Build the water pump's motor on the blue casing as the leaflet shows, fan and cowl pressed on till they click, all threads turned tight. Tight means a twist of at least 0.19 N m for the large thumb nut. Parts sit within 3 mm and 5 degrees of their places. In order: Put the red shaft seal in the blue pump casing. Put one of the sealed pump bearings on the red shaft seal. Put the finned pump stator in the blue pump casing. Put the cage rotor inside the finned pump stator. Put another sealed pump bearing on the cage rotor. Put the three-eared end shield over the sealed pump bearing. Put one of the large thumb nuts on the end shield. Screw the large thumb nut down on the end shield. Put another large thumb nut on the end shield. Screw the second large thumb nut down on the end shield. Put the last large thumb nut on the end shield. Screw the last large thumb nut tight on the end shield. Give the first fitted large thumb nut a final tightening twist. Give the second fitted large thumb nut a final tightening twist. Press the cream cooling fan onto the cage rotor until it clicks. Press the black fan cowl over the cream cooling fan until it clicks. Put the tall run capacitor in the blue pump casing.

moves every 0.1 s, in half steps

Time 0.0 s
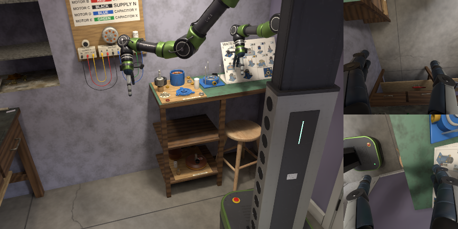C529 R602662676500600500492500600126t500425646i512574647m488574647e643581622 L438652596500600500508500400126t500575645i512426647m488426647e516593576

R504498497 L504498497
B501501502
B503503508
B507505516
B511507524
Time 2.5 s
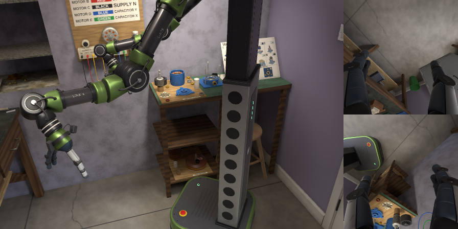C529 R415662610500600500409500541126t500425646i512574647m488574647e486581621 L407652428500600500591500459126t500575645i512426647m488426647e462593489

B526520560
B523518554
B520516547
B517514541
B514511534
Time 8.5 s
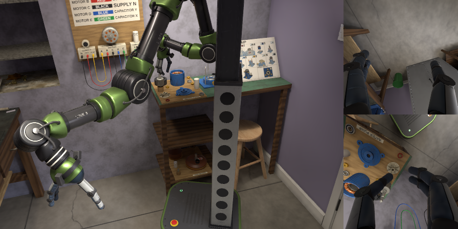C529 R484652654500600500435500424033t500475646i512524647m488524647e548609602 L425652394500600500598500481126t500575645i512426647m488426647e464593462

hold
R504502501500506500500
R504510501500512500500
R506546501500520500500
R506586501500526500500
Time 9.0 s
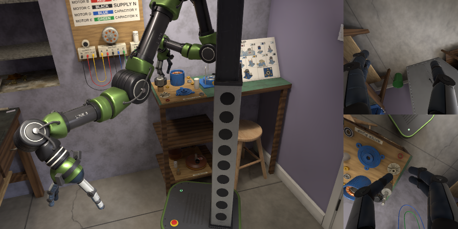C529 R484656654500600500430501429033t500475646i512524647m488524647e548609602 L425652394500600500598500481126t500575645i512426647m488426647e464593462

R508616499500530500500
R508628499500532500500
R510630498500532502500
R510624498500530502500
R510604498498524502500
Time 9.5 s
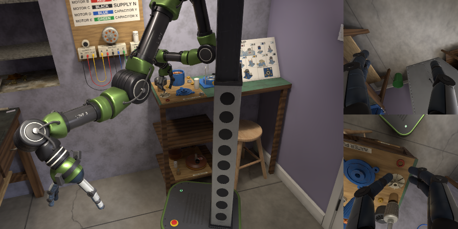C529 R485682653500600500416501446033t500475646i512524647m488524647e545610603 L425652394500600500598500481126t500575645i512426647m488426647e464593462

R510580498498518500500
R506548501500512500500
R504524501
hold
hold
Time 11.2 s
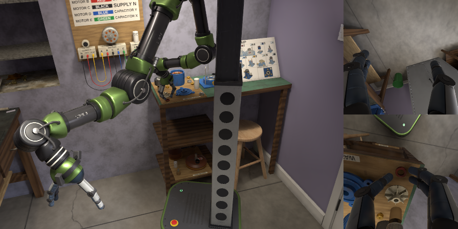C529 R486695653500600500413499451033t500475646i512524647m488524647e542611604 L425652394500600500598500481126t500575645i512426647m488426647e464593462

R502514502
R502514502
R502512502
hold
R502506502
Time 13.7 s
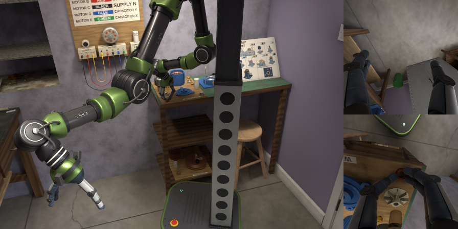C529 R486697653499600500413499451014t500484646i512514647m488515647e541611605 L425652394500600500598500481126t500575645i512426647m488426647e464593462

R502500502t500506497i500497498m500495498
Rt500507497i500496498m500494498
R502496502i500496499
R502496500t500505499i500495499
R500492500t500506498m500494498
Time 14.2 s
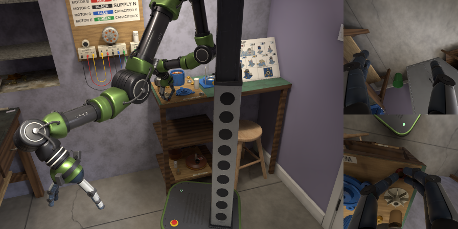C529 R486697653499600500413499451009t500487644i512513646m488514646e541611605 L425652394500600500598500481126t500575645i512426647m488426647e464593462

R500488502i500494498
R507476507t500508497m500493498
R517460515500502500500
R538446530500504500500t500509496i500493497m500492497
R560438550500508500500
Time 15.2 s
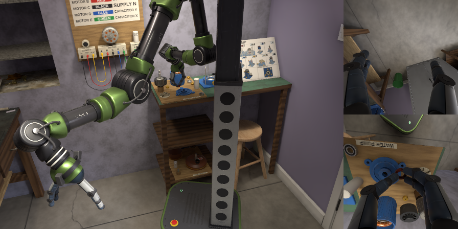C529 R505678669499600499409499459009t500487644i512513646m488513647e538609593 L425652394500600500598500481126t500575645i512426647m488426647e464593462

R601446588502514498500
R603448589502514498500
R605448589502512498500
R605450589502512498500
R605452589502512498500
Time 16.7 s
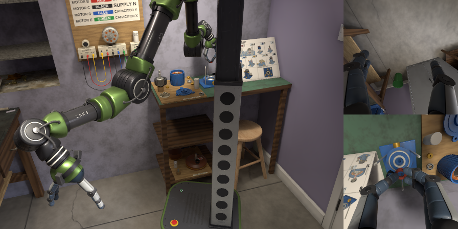C529 R563659719499600499401499483009t500487644i512513646m488513647e527612633 L425652394500600500598500481126t500575645i512426647m488426647e464593462

hold
hold
hold
hold
R500524500
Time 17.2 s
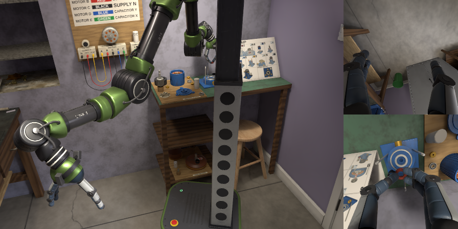C529 R564660720500600500401500484009t500487644i512513646m488513647e527612634 L425652394500600500598500481126t500575645i512426647m488426647e464593462

R500548500
R500574498
R500584498
R500590498
R502588500
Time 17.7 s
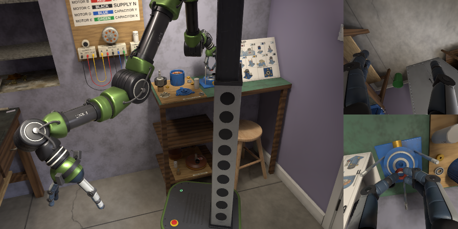C529 R564676720500600499401500484009t500487644i512513646m488513647e527612634 L425652394500600500598500481126t500575645i512426647m488426647e464593462

R502576500
R502560502
R502546502
R502534500
R502522500
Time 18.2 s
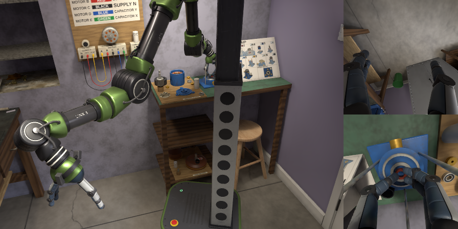C529 R564687720500600500401500484009t500487644i512513646m488513647e528611635 L425652394500600500598500481126t500575645i512426647m488426647e464593462

hold
hold
R502502500
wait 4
Rt500504498i500497498m500497498
Rt500495500i500505499m500504499
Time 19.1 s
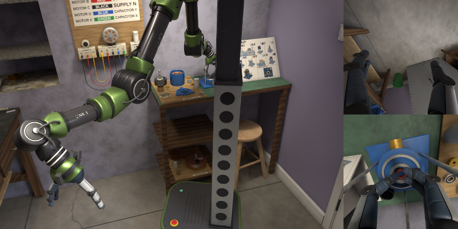C529 R564688719500600500401500484009t500487644i512513646m488514647e528611635 L425652394500600500598500481126t500575645i512426647m488426647e464593462

Rt500488501i500510500m500510500
Rt500487502i500512501m500511501
Rt500491501i500508501m500508501
hold
hold
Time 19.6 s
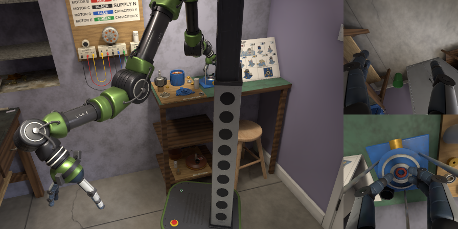C529 R564688719500600500401500484031t500475646i512524646m488523647e528611635 L425652394500600500598500481126t500575645i512426647m488426647e464593462

R502496502
R502476502
R502452502
R502440500
R502440500
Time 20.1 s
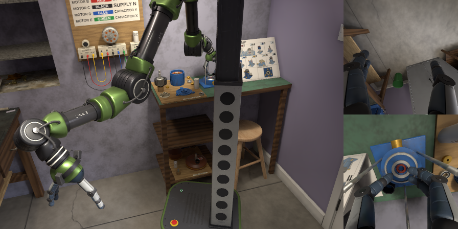C529 R564680720500600500401500484032t500475645i512524646m488524647e527611634 L425652394500600500598500481126t500575645i512426647m488426647e464593462

R500458500
hold
hold
R502498502
hold
hold
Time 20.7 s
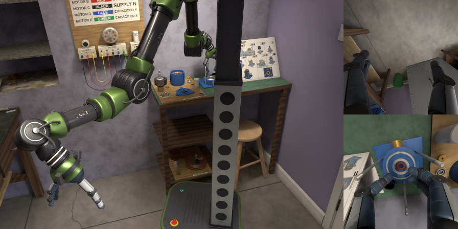C529 R564676720500600500401500484032t500475645i512524646m488524647e527612633 L425652394500600500598500481126t500575645i512426647m488426647e464593462

R502474500t500496500i500505500m500505500
R501444494
R492416477t500496500
R484406454500498500500
R470422424
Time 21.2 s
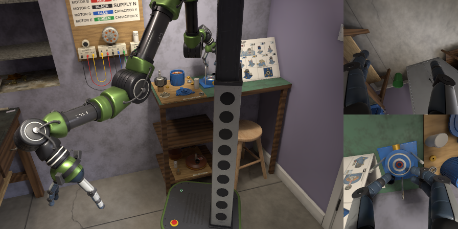C529 R562663715500600500401500483041t500470646i512528646m488528647e526612630 L425652394500600500598500481126t500575645i512426647m488426647e464593462

R460450399500496500500
R451488383500494500500
R450518377498494500500
R452542379498494500500
R455558384498494500500
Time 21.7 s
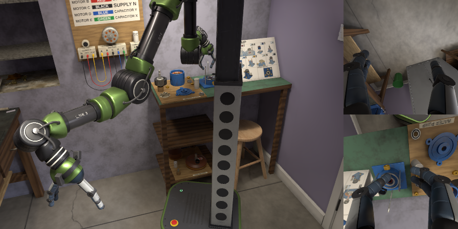C529 R552663692500600500402500480041t500470646i512529646m488529647e521613606 L425652394500600500598500481126t500575645i512426647m488426647e464593462

R456572392
R460584399500496500500
R464594411500496500500
R470598422
R478590445500496502500
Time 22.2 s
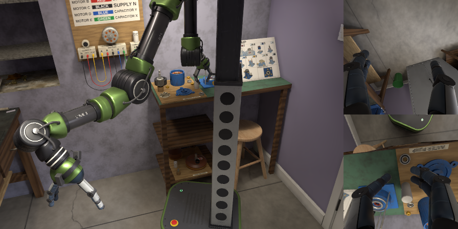C529 R544681673501600500403501477041t500470646i512529646m488529647e520609586 L425652394500600500598500481126t500575645i512426647m488426647e464593462

R488574466
R495548483
hold
hold
hold
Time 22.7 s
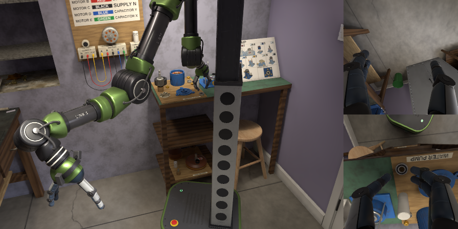C529 R542689669500600501403500476041t500470646i512529646m488529647e521608583 L425652394500600500598500481126t500575645i512426647m488426647e464593462

hold
R500520502498500500500
R498536502
R498546502
R500540502
R500528502
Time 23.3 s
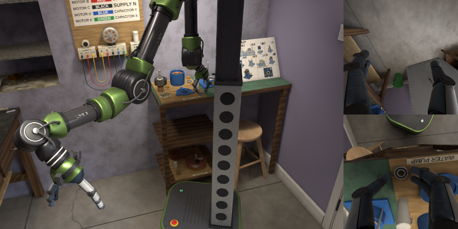C529 R542695669500600500403500476041t500470646i512529646m488529647e521609585 L425652394500600500598500481126t500575645i512426647m488426647e464593462

hold
hold
hold
hold
Rt500508500i500492500m500491500
Rt500512500i500488500m500488500
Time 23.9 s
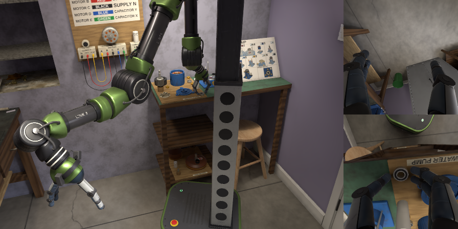C529 R542696669500600500403500476039t500471646i512528646m488528647e521609586 L425652394500600500598500481126t500575645i512426647m488426647e464593462

Rt500512500i500488500m500488500
Rt500505500i500496500m500496500
Rt500503498i500499499m500498498
Ri500499498m500498498
Rt500507498i500495499m500494499
Ri500495499
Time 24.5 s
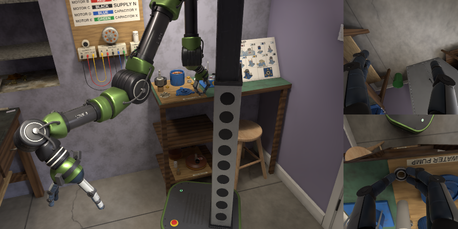C529 R542696669500600500403500476020t500481644i512519646m488519646e521609586 L425652394500600500598500481126t500575645i512426647m488426647e464593462

Rm500495499
hold
Rm500495498
Rt500504499i500496499
Rm500494498
R502502500t500505498i500494498m500493498
R502500500t500506498m500492498
R502498502
R502490502t500508497i500493498m500491497
R503468504
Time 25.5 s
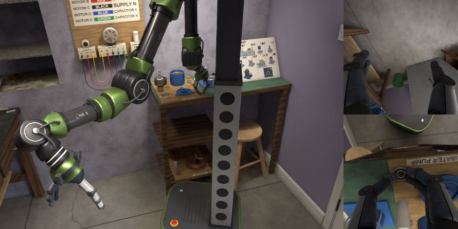C529 R542696669500600500403500476016t500484644i512517646m488517647e521609585 L425652394500600500598500481126t500575645i512426647m488426647e464593462

R505444505t500510496i500492497m500490496
R509416515
R513398526500502500500
R521390547
R530394564500504500500
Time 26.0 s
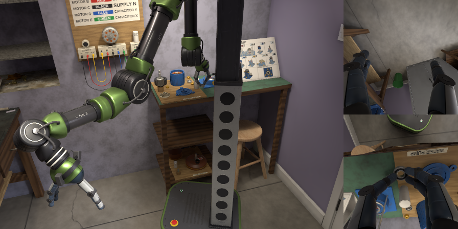C529 R543679673500600500403500476016t500484644i512517646m488517647e521608585 L425652393500600500598500481126t500575645i512426647m488426647e464593462

R537406583498504500500
R543418596498504500500
R547432605498504500500
R550444611500506500500
R551456617500506500500
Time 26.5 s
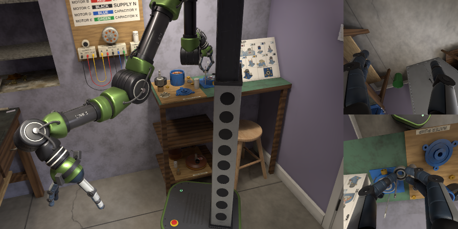C529 R551663692500600500402500479016t500484644i512517646m488517646e521613604 L425652394500600500598500481126t500575645i512426647m488426647e464593462

R554464618500506498500
R554476618500506498500
R551486613500506500500
R543500594
R533508569502504500500
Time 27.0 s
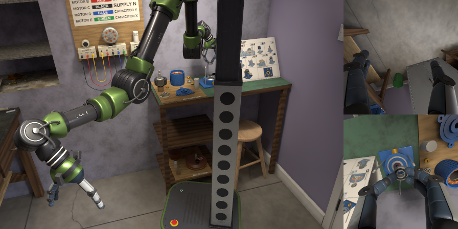C529 R561658715500600499401500483016t500484644i512517646m488517646e526612629 L425652394500600500598500481126t500575645i512426647m488426647e464593462

R520510541
hold
hold
hold
hold
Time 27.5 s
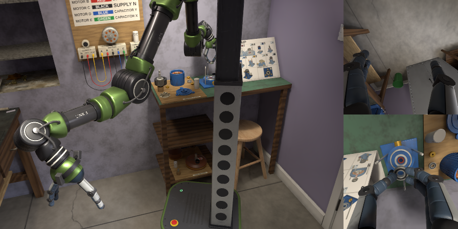C529 R564659720500600500401500484016t500484644i512517646m488517646e527612634 L425652394500600500598500481126t500575645i512426647m488426647e464593462

hold
R502524502498500500500
R504550501496500501500
R504574501
R502586502496500501500
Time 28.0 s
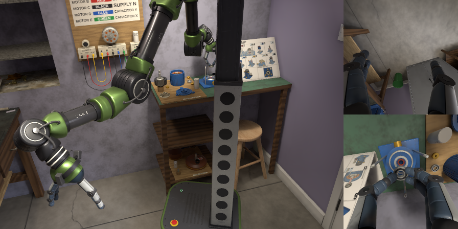C529 R564667720500600498401500484016t500484644i512517646m488517646e527611634 L425652394500600500598500481126t500575645i512426647m488426647e464593462

R502590502
R502586500
R502570500
R502554500
R502538500
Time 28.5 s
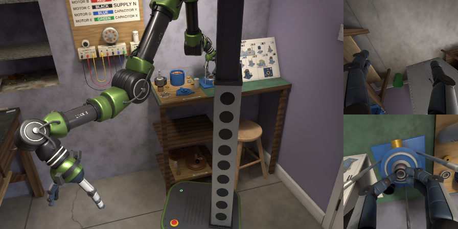C529 R564683720500600497401500484016t500484644i512517646m488517646e528611636 L425652394500600500598500481126t500575645i512426647m488426647e464593462

R502528500
R502522500
R502520500
R502514500
hold
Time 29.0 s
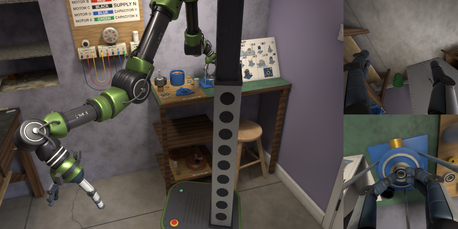C529 R564686720500600497401500484016t500484644i512518646m488517646e528611637 L425652394500600500598500481126t500575645i512426647m488426647e464593462

hold
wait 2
Rt500508497i500493498m500492497
Rt500500499i500499499m500499499
Rt500491501i500506500m500507500
Rt500488501i500509500m500509500
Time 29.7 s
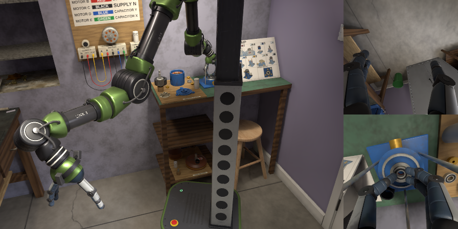C529 R564687720500600497401500484018t500483644i512518646m488518646e528611637 L425652394500600500598500481126t500575645i512426647m488426647e464593462

Ri500509501m500510501
Rm500506501
Rm500502500
hold
R502494502
R502484502
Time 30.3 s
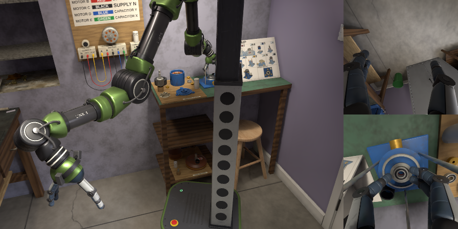C529 R564687720500600497401500484037t500472645i512526647m488526647e528611637 L425652394500600500598500481126t500575645i512426647m488426647e464593462

R502476502
R502472500
R502478500
R502486500
hold
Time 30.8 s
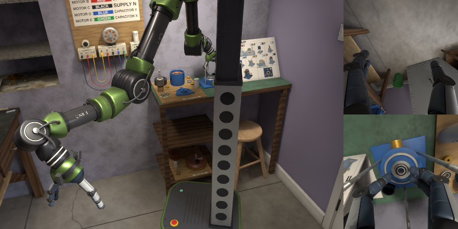C529 R564682720500600497401500484037t500472645i512526647m488526647e528611636 L425652394500600500598500481126t500575645i512426647m488426647e464593462

hold
hold
R502480500t500495500i500505500m500505500
R500458500t500487500i500513500m500513500
R490446500t500479500i500521500m500521500
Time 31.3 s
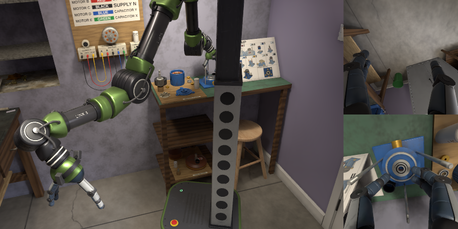C529 R564678720500600497401500484051t500465645i512533647m488533647e527611636 L425652394500600500598500481126t500575645i512426647m488426647e464593462

R476448500500498502500t500474500i500526500m500526500
R458462501t500473500i500528500m500528500
R444474504t500478500i500523500m500523500
R436484503500498500500i500514499
R432488504500496500500
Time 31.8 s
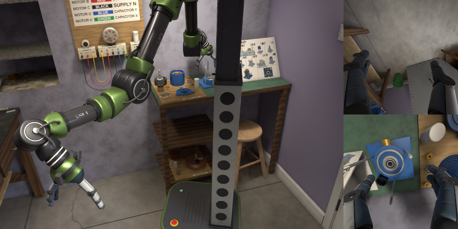C529 R554671720500600498401500483117t500432646i512566647m488566647e525612634 L425652394500600500598500481126t500575645i512426647m488426647e464593462

R431492502
R431492502502496502500i500501500
R431494502
R431494502500496502500
R431494502
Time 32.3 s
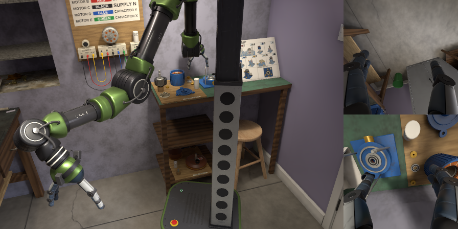C529 R539670721500600499402500481119t500432645i512568647m488567647e523612632 L425652394500600500598500481126t500575645i512426647m488426647e464593462

R429496502500496500500
R430496504
R430498504
R431498502500498502500
R431498502500496502500
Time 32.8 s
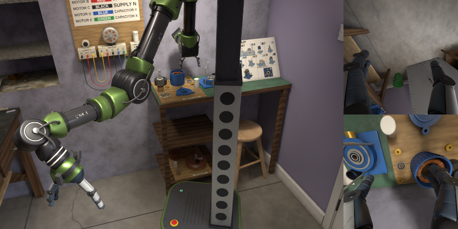C529 R524669721500600499402500479119t500432645i512568647m488567647e520612633 L425652394500600500598500481126t500575645i512426647m488426647e464593462

R431498502
R429498502500496502500
R429498502
R429498502502496502500
R434498504
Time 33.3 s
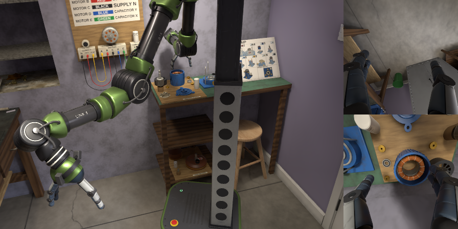C529 R510669722500600500403500476119t500432645i512568647m488567647e517611635 L425652394500600500598500481126t500575645i512426647m488426647e464593462

R441500502
R462500501
hold
hold
R500500502
hold
